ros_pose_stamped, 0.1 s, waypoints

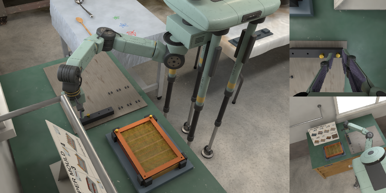R 789 77 70, 0 0 -100, 100 0 0, 25. Base. Camera 963 899 990, -38 -60 -70, -86 50 4
pose: {position: {x: 0.7889, y: 0.0765, z: 0.0702}, orientation: {x: -0.707, y: -0.707, z: 0.000, w: 0.001}}
gripper: {position: 0.0253}
base: {forward: 0.0000, left: 0.0000, turn_left: 0.000}

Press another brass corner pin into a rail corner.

pose: {position: {x: 0.7879, y: 0.0748, z: 0.0602}, orientation: {x: -0.708, y: -0.706, z: 0.000, w: 0.000}}
base: {forward: -0.0001, left: 0.0002, turn_left: 0.000}
